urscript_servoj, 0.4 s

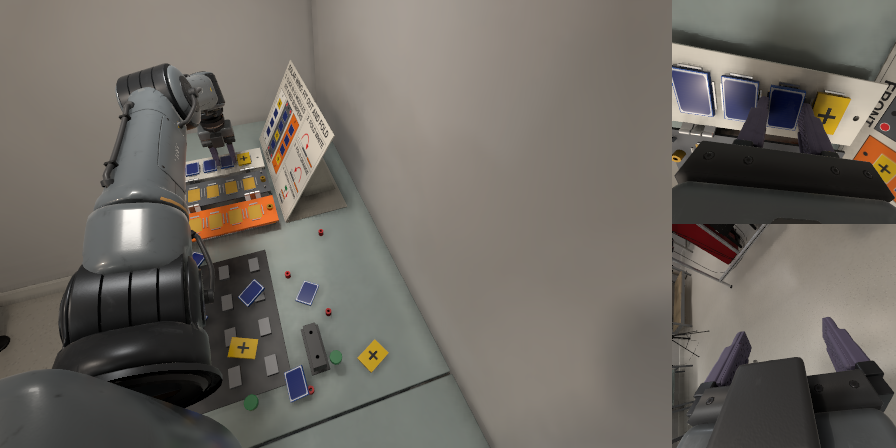R joints -55 56 -92 135 -72 -93 13, -416 -257 949, -78 -20 -59, 15 86 -49, 94. L joints -15 101 -64 42 -20 57 -13, 89 904 838, -1 0 -100, 100 -1 -1, 39. Torso joints 337. Base. Head 72 52. Camera 184 71 1463, 20 59 -78, 95 -32 0
servoj([-0.9525, 0.9768, -1.6047, 2.3609, -1.2599, -1.6244, 0.2193]) # right
rq_move(0) # right
servoj([-0.2612, 1.7548, -1.1190, 0.7303, -0.3514, 0.9896, -0.2306]) # left
rq_move(150) # left
set_torso([0.337])
set_base([0.000, 0.000, 0.0000])
set_head([1.2479, 0.9018])

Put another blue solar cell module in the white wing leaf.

servoj([-0.9527, 0.9779, -1.6049, 2.3621, -1.2598, -1.6249, 0.2195]) # right
servoj([-0.3323, 1.7269, -1.0539, 0.7073, -0.3386, 0.9835, -0.2211]) # left
rq_move(176) # left
